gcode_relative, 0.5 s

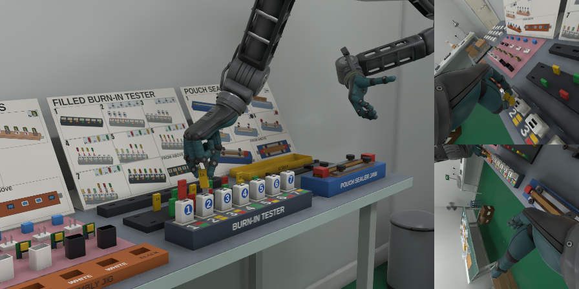R -13 -21 257, -84 54 2, 38 62 -68, 96, tips 15 -12 123, 21 106 124, 4 106 125, -13 107 122. L 283 528 134, -4 1 -100, -64 -77 2, 0, tips 7 -37 122, 23 -58 125, 6 -45 63, -10 -43 56. Base. Camera -150 1523 391, 37 -91 -18, -93 -37 0

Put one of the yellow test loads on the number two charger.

T2 G91 G1 X1.8 Y-1.5 Z1.0 A-0.2 B-0.9 C7.6 S0.0
T2 M100 (thumb) 0.2 7.6 3.9
T2 M100 (index) -2.5 -10.9 6.6
